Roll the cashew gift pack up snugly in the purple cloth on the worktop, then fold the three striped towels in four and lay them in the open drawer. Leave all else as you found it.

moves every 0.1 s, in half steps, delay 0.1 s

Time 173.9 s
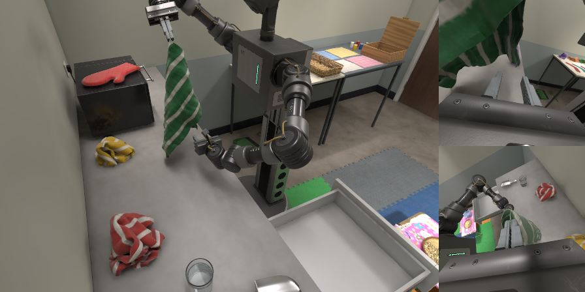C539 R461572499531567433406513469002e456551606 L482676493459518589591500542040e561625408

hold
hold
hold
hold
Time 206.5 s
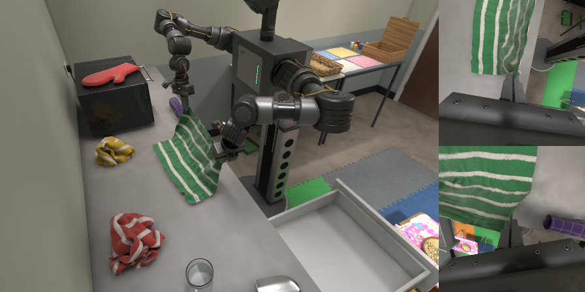C539 R465665530509598481428519567002e439582599 L508665438483591539591499542002e583592406

R524526513e472628494 L523524511
R514522511e479626493 L517518507
R506516508e493582490 L512512505
Re498542492
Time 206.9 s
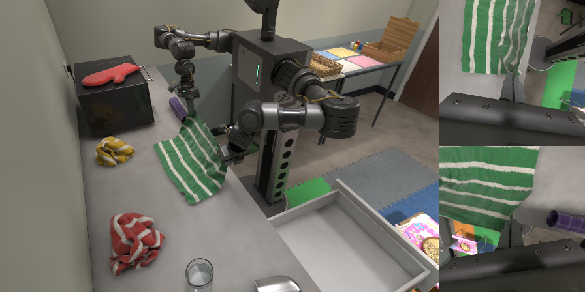C539 R471671532509598481428520566002e435601598 L514671441482591539591500542002e587596406

L505502502
hold
hold
hold
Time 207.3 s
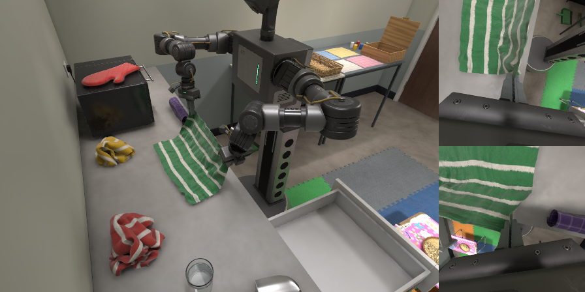C539 R472672533509598481428519567002e435606597 L515672441482591539591499542002e587596406

hold
hold
R497500499e501488502 L499500498
R491502495500502500500e503484501 L496502496
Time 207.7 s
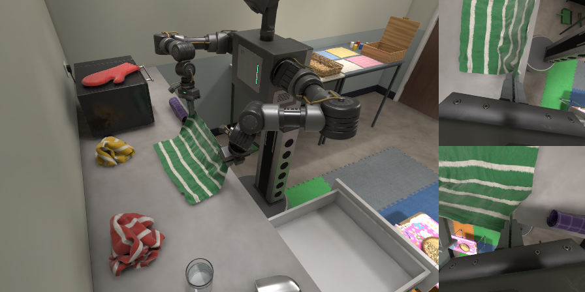C539 R471672533509598481428520566002e435606597 L514672441483591539591499542002e587596406

R483504493503504501500e500482500 L490504494500502500500
R477506489503504501500e501484497 L488504493
R471506486503506501500e504478494 L485506492499502498500
R466508481503506501500e504472494 L484508490499502498500
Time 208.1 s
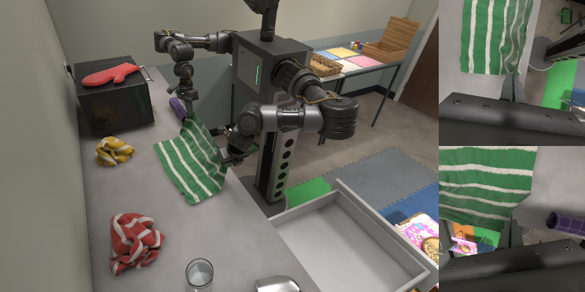C539 R469673531508598482429519568002e435603597 L513672440483591539591499542002e585596406

R463508480503506501500e506470490 L481508489
R462508481503506501500e506470490 L479508488500502500500
R462508481503508501500e509468487 L479510488
R462510481503508501500e508474485 L476510487499502498500
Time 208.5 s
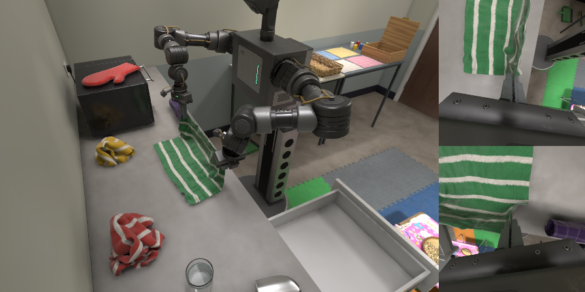C539 R462674527507598483432517571002e437597595 L509674438484591539591499540002e581595406

R462512481503508501500e507488483 L474512484499502498500
R463514480503508501500e505500482 L470512484
R464516482503508501500 L467516483499502498500
R464516482503508501500 L464516482
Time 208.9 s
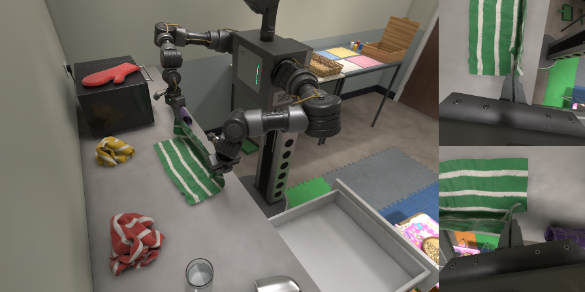C539 R454677523506599485436515575002e438594592 L504677435486591539592498539002e574595406

R466516481503508501500 L466518481497504499500
R466518481503508501500 L466518481
R467520483503508501500 L466520481
R467522483504508500500 L467522483500502500500
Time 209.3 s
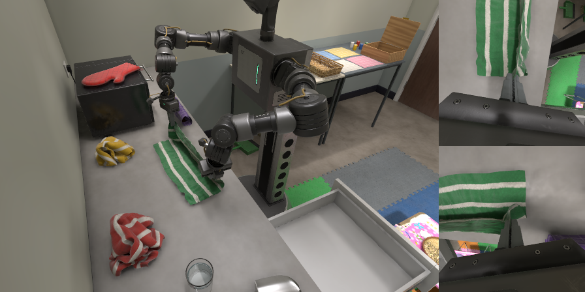C539 R447680519505599487440514579002e439597587 L497680431487592538593497537002e566595407

R470524484504508500500 L470524484
R472528485503508501500 L472526485499502498500
R472530485504508503500 L475530486499502498500
R472530485504508503500 L473530486499504498500
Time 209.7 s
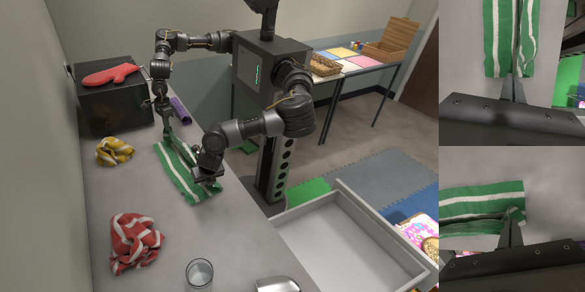C539 R441685516505599489444512582002e440600582 L491685428488592538593497536002e558597409

R475530486503508501500 L473530486
R475532486503508501500 L472530485
R478532486503510501500 L478534486499502498500
R483536488503510501500 L479534488
